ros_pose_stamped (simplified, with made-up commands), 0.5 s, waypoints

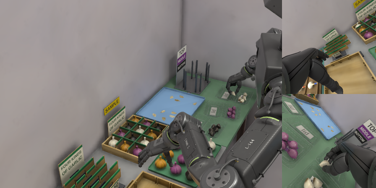R 172 -588 52, 1 1 -100, 100 -7 1, 11, tips 12 26 105, 20 50 105, 5 49 105, -8 34 51, -18 34 46. L 436 180 198, 0 0 -100, -100 0 0, 81, tips 13 10 103, 18 -89 104, 3 -90 105, -11 -90 102, -24 -88 86. Base. Camera 264 1099 1033, 20 -83 -52, -98 -22 -3
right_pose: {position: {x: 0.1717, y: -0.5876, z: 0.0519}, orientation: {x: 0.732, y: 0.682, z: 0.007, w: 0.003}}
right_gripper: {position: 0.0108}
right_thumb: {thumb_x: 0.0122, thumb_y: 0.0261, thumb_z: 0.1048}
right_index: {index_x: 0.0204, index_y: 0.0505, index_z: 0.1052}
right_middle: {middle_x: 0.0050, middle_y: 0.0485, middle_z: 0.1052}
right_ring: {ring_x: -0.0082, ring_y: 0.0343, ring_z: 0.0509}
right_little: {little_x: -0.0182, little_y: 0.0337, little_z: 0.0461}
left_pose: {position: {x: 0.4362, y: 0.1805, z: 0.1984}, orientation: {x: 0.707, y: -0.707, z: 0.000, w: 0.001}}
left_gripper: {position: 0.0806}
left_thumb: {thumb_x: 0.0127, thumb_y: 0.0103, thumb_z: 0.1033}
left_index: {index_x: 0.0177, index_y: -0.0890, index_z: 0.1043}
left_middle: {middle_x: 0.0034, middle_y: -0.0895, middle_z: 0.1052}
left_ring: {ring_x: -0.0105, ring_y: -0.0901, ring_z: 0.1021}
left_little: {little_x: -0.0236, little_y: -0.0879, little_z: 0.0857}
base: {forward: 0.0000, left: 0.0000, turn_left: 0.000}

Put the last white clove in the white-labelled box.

right_pose: {position: {x: 0.1196, y: -0.6321, z: 0.0242}, orientation: {x: 0.795, y: 0.607, z: -0.002, w: 0.000}}
right_gripper: {position: 0.0111}
right_thumb: {thumb_x: 0.0123, thumb_y: 0.0250, thumb_z: 0.1048}
right_index: {index_x: 0.0203, index_y: 0.0517, index_z: 0.1054}
right_middle: {middle_x: 0.0050, middle_y: 0.0495, middle_z: 0.1052}
right_ring: {ring_x: -0.0083, ring_y: 0.0336, ring_z: 0.0516}
right_little: {little_x: -0.0179, little_y: 0.0337, little_z: 0.0460}
left_pose: {position: {x: 0.4360, y: 0.1804, z: 0.1985}, orientation: {x: 0.707, y: -0.707, z: 0.000, w: 0.000}}
